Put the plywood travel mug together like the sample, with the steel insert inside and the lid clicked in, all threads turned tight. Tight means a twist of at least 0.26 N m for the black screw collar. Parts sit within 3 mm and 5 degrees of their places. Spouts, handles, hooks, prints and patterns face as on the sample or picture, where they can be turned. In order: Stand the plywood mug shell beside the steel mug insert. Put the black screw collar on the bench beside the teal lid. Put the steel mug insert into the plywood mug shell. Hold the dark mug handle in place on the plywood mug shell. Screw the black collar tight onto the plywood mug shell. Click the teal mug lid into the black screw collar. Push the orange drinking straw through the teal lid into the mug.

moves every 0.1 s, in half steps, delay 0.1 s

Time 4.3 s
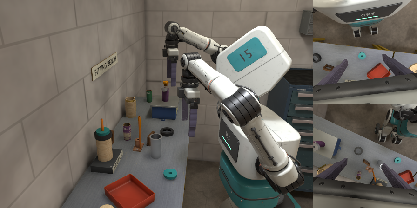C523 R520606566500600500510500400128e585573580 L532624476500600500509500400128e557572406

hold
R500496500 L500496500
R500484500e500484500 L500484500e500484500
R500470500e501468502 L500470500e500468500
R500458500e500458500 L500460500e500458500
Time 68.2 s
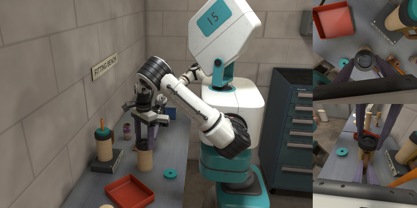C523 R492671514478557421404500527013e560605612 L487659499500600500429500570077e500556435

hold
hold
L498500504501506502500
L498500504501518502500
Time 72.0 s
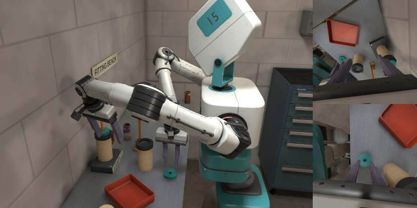C523 R516676483499600501404498527036e509570546 L454635474517593532412500548095e494565398

hold
R500500500499500498540
R500500500499500498540
R500500500500500500540
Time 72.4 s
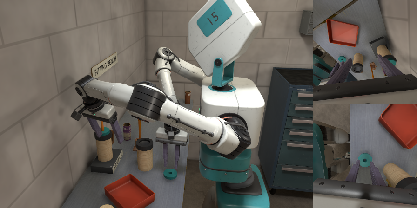C523 R516676482499600501404499527036e509570546 L454635474517593531412500548095e494565398

R500500500500500500540
R500500500500498500520
hold
R500502500
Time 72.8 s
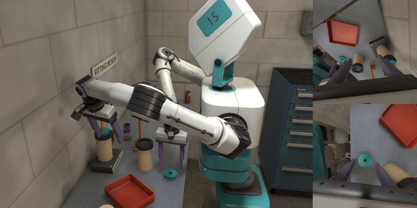C523 R516676483499600501403499526076e509570546 L454635474517593531412500548095e494565398

R500512500
R499524498499502498500
R497538500
R498544501499500498500
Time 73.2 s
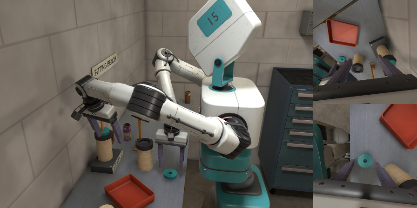C523 R516679482500600500404500526077e508572546 L454635474517593531412500548095e494565398

R500536500e493514488
R500522500
hold
R500502500
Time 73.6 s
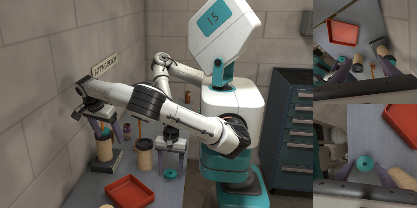C523 R516687482500600500404500526077e506576543 L454635474517593531412500548095e494565398

hold
hold
R500500500500500500460
R500500500500500500460
R500500500500500500460
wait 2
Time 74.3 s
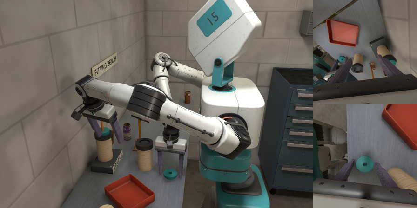C523 R516687482500600500404500526066e506576543 L454635474517593531412500548095e494565398

R500500500500500500460
R500496500500500500490
R498482501500500500490
R495460504500500500490
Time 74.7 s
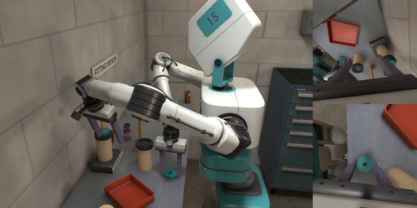C523 R516686482500600500404500526059e506576543 L454635474517593531412500548095e494565398

R490434506
R486414509
R482404510
R479404512
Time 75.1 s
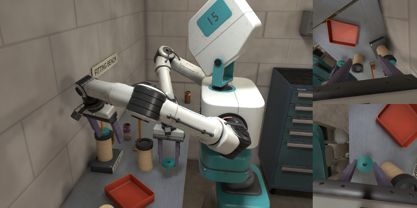C523 R513670484500600499404500526059e510569550 L454635474517593532412500548095e494565398

R474406516
R469412518
R460438523e520486530
R448466531e513498528
